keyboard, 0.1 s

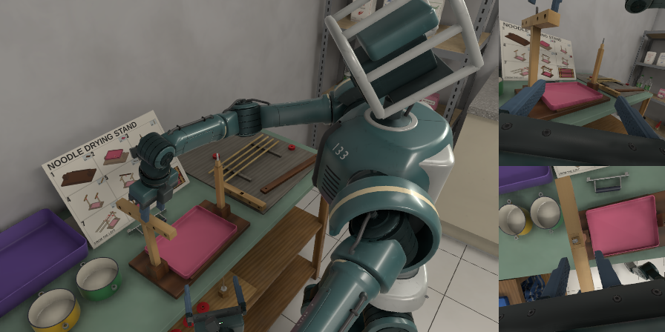R -245 656 687, -22 97 14, 58 2 81, 40. L -101 809 577, -23 -12 97, 97 3 23, 110. Base. Camera 932, -1 60 80, 100 1 0

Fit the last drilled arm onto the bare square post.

R> d13 f1 w14 k1 e1 j1
